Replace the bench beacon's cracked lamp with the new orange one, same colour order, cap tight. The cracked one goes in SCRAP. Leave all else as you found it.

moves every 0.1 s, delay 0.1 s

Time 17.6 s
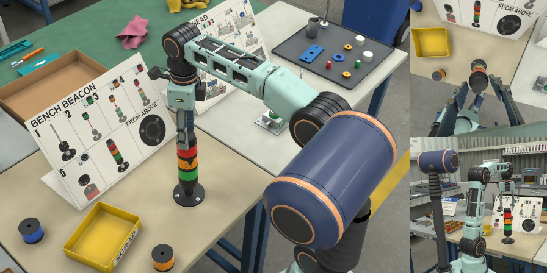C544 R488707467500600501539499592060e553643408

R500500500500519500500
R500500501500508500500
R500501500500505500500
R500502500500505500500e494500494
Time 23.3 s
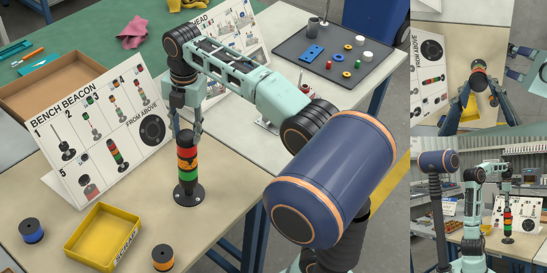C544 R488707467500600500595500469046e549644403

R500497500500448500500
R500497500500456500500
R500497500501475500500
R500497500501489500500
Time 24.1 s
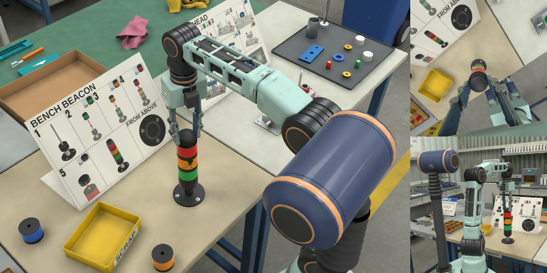C544 R488707467500600500589500546046e549643404

R500497500500494500500
R500497500500495500500
R500497500500495500500
R500497500500494500500
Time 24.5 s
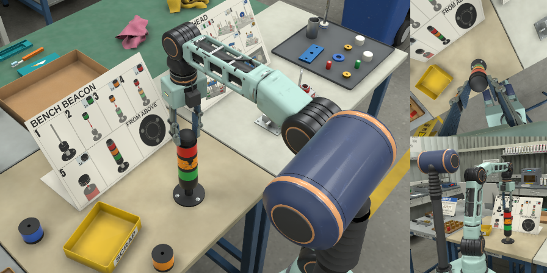C544 R488707467500600500585500553046e549643404

R500497500500494500500
R500497500500495500500
R500498500500495500500e504500504
R500498500500495500500e508499509
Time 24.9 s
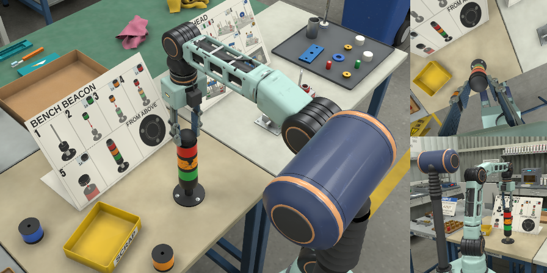C544 R488707467500600500580500560046e549643404

R500497500500494500500e510499510
R500498500500494500500e510500511
R500499500500495500500e510501512
R500498500500495500500e510501512
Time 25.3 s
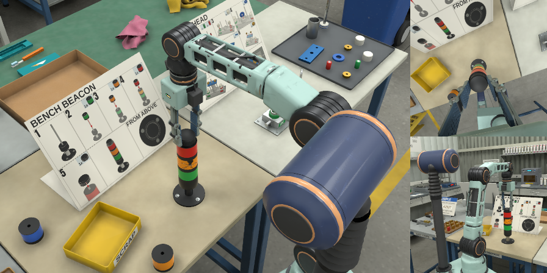C544 R488707467500600500575500566046e553643408

R500497500500495500500e509501510
Re506501505
R500496500
hold
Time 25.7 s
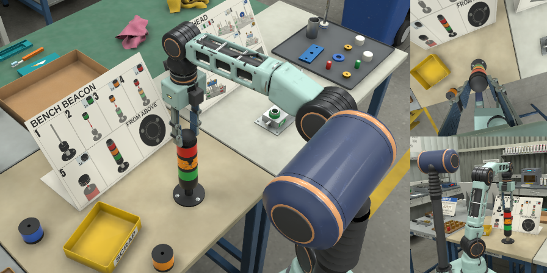C544 R488707467500600500571500570046e557644412

hold
R500500500
hold
hold
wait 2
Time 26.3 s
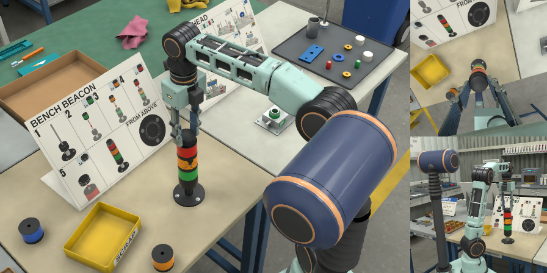C544 R488707467500600500571500570046e557643412

hold
hold
hold
R500500500500500500514
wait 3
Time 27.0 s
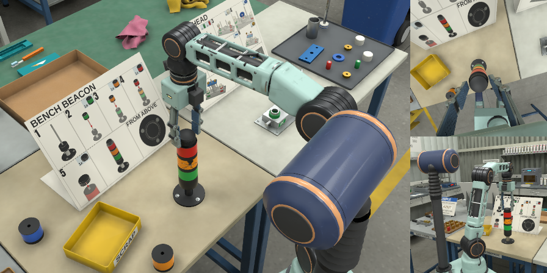C544 R488707467500600500571500570060e557644412

R500500500500504500500
R500498500500522500500
R500497499500542500500
R500498499500551500500
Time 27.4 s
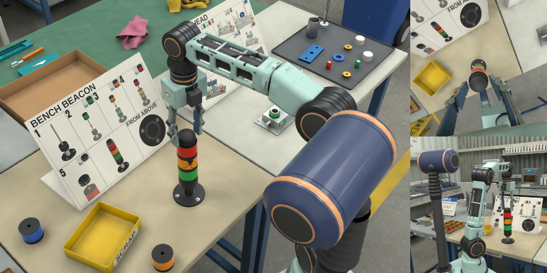C544 R488707466500600500590500543060e556643412

R501499500500552500500
R500500500500552500500
R500500500500552500500
R500500500500553500500
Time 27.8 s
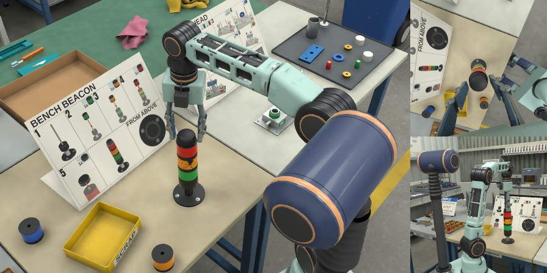C544 R488706466500600500597500475060e556643411

R500500500500553500500
R500500500500552500500
R500500500500552500500
R500500500500552500500
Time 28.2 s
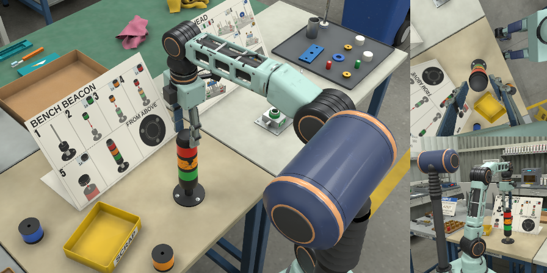C544 R488706466500600501549500413060e555643410

R500500500500553500500
R500500500500552501500
R500500500500553501500
R500500500500553500500
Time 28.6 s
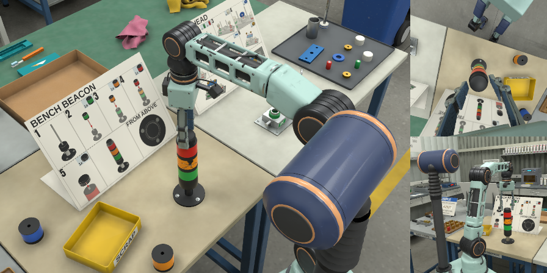C544 R488706466500600501462501407060e555643409

R500501500500553500500
R500501500500552500500
R500500500500553500500
R500500500500553501500
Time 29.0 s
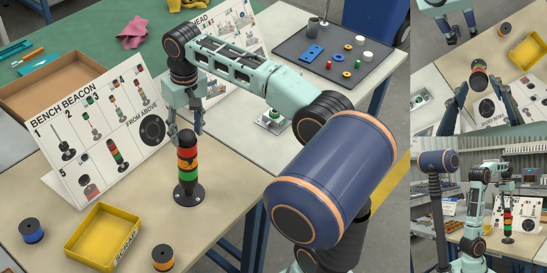C544 R488707466500600501411501454060e555643409

R500500500500552501500
R500500500499553500500
R500500500499553500500
R500501500500553500500
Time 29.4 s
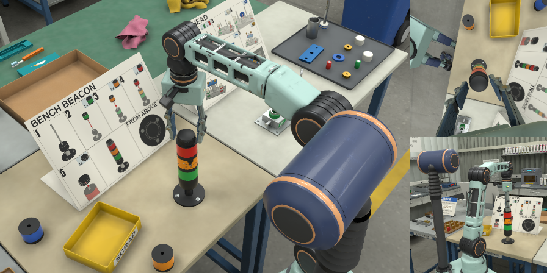C544 R488707467500600500409500542060e554643408

R500500499500552501500
R500500500500552501500
R500500500500552500500
R500500500500553500500
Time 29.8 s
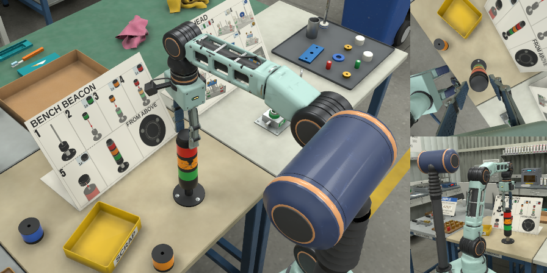C544 R488707466500600500457499590060e554643408

R500500500500553500500
R501500500500553500500
R500500500500548500500
R500500500500532500500
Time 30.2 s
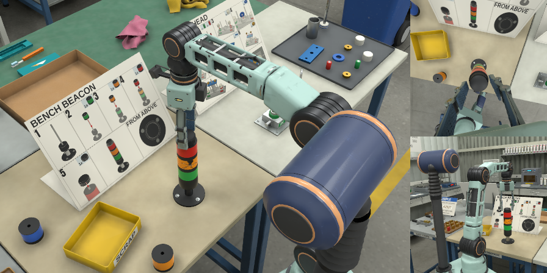C544 R488707466500600501535500594060e553643407

R500500500500515500500
R500501500500507500500
R500502501500505500500
R499502501500505500500e492500494
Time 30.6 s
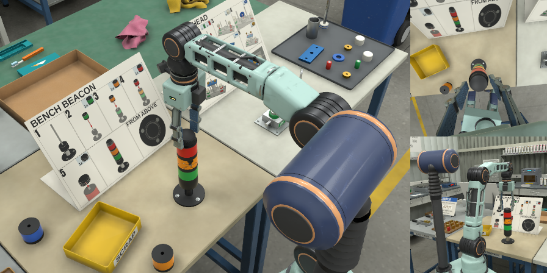C544 R488707466500600501556500583060e553643407

R500500500500505500500e488500488
R499500498500505500500e487501487
R500500500500506500500e487502489
R500500501500506500500e486502489
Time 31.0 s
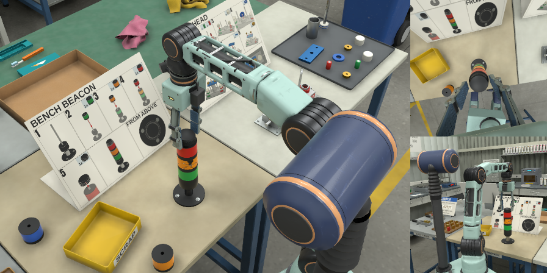C544 R488707466500600500563500578060e549643403

R500499500500506500500e487502488
R501500500500505500500e488502490
R501500501500505500500e488502491
R500500501500506500500e488503491
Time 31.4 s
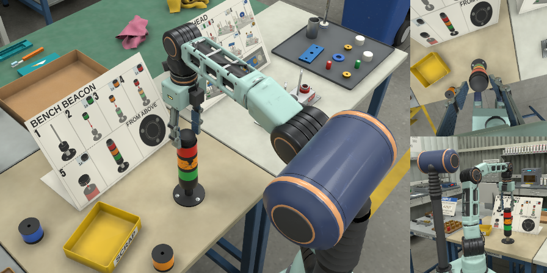C544 R488707466500600500569500572060e544644399

R500500500500506499500e488503491
R500500500500505499500e488504492
R500500500500505500500e488504491
R500500500500506500500e488505491
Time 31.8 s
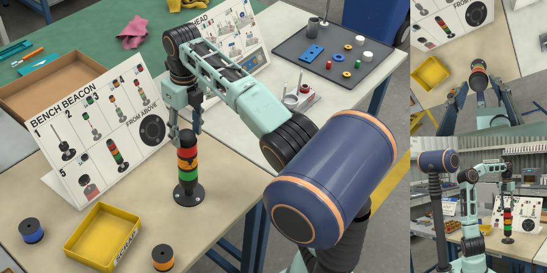C544 R488707466500600500575500566060e539645395

R500500500500506500500e487505492
R500500501500505500500e489505493
R500500500e493503496
hold
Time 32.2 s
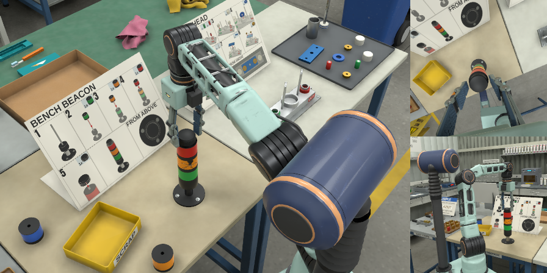C544 R488707466500600500580500560060e533648391

hold
R500500500500500500476
hold
hold
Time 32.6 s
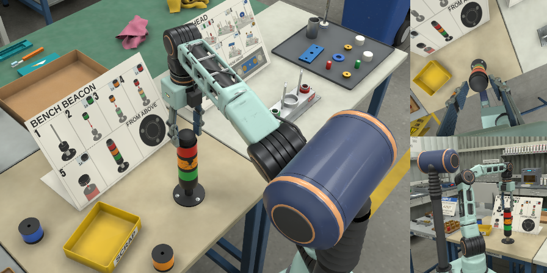C544 R488707466500600500580500560049e533648391

hold
hold
hold
R500500500500495500500
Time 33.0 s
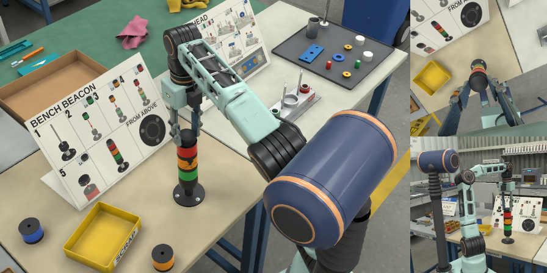C544 R488707466500600500580500560047e533648391

R500500500500476500500e500500499
R500500500500457500500
R500500500500449500500
R500499500500448500500
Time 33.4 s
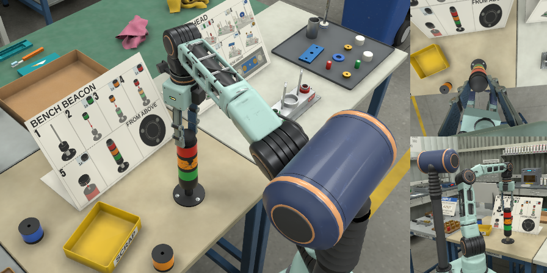C544 R488707467500600500546500589047e534647392

R500499500500447500500
R500499500500447500500
R500499500500448500500
R500499500500448500500
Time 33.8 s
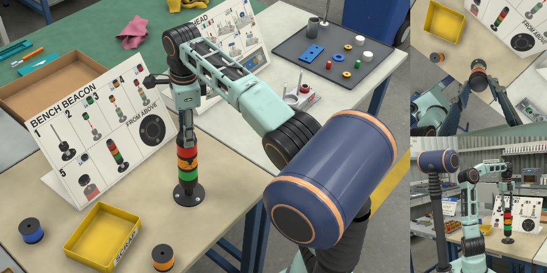C544 R488707467500600500468500595047e540645396

R500499499500447500500
R500498499500447500500
R500498499500447500500
R500498499500448500500
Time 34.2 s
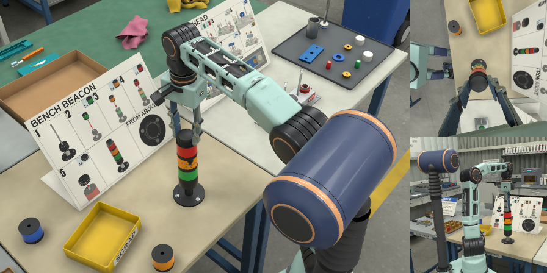C544 R488707467500600501406500534047e544644399

R500498499500448500500
R500498499500448500500
R500498499500447500500
R501498499500448500500e500500501
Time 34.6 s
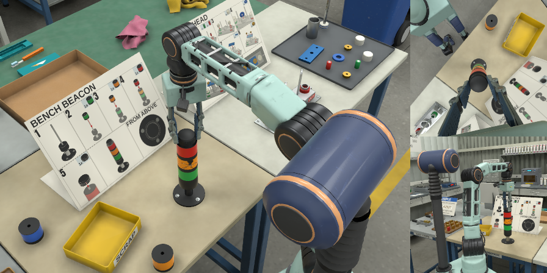C544 R488707467500600501406500465047e546644400

R501498499500447500500
R500498499500448499500
R500498499500448499500
R501497499500447500500
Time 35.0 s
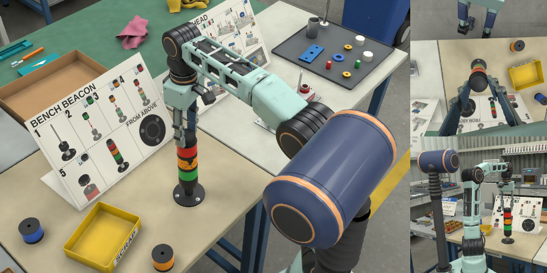C544 R488707467500600501460501408047e547644401

R501497500500448500500
R501497500500448500500
R501497500500447500500
R501497499500448500500
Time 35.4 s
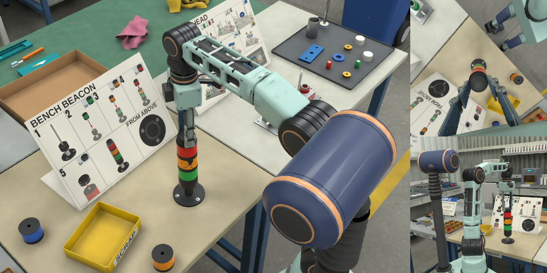C544 R488707467500600500538500407047e548643402

R501497499500447500500
R501497500501448500500
R501497500501447500500
R500497500500448499500
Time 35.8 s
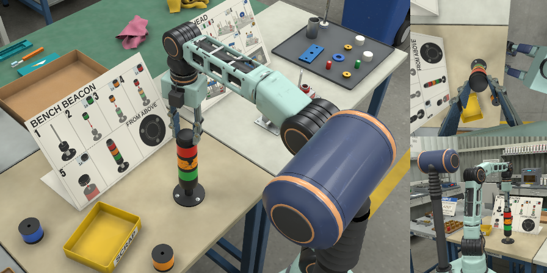C544 R488707467500600500596500473047e549643403

R500497500500448500500
R500497500501451500500e500500498
R500497500501469500500
R500497500500486500500
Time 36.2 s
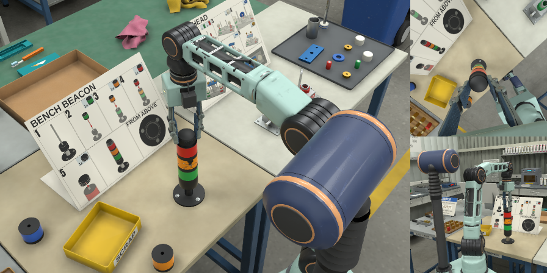C544 R488707467500600501593500537047e549643403

R500497500500493500500
R500500499500495500500
R501500499500495500500
R501500500500495500500
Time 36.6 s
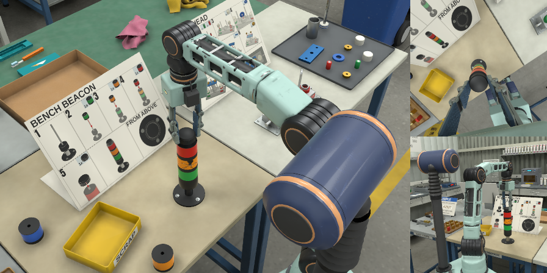C544 R488706466500600501589500545047e549643403

R500501500500495500500
R500501500500494500500
R500500500500494500500
R500499500500495500500
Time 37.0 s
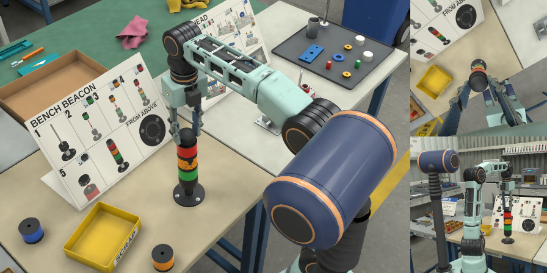C544 R488706466500600501585500553047e549643403

R500500500500495500500
R500500500500495500500
R500500500500495499500e503500505
R500501500499494499500e507500510
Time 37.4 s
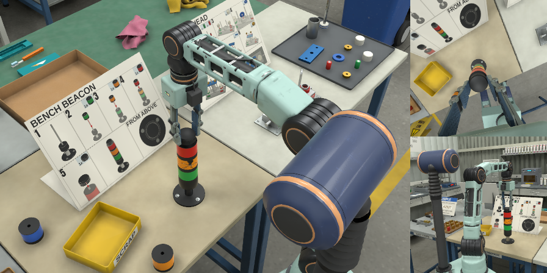C544 R488706466500600501580499560047e550643404

R500501501499494500500e510499511
R500499500500495501500e511499510
R500500499500495500500e511500510
R500500499500494500500e510501512
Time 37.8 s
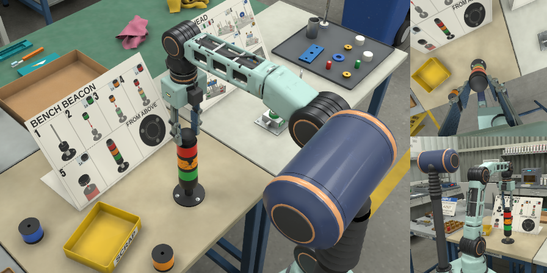C544 R488706466500600501575499566047e554643409

R500499500500495500500e510501512
R500498500500497501500e507501507
hold
hold
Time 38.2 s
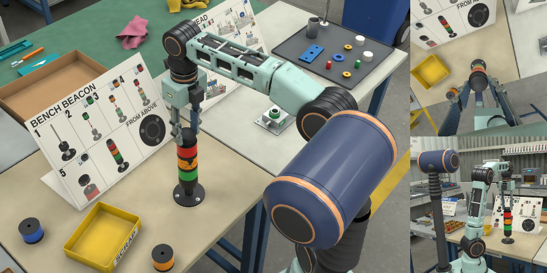C544 R488706467500600501571500570047e557643412

hold
R500493499
R501486500500501500500
R503480505500508500500
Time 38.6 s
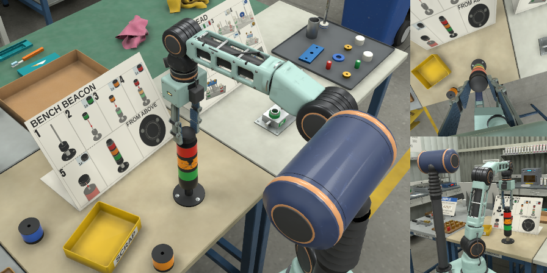C544 R488704466500600501571500570047e557643412

R506478512500518500500
R511485521500532500500
R516495529500545500500
R518500533500552500500
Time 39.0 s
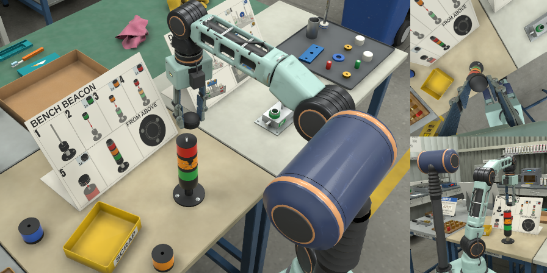C544 R492697473500600501592500539047e556644414

R517502533500552500500
R516506530500553500500
R514511526500552500500
R512516522500553500500
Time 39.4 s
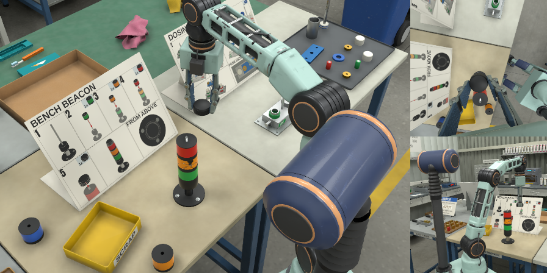C544 R500699488500600500588500452047e555646422

R510522519500553500500
R507529513500552500500
R504536508501552500500
R502543504501553499500
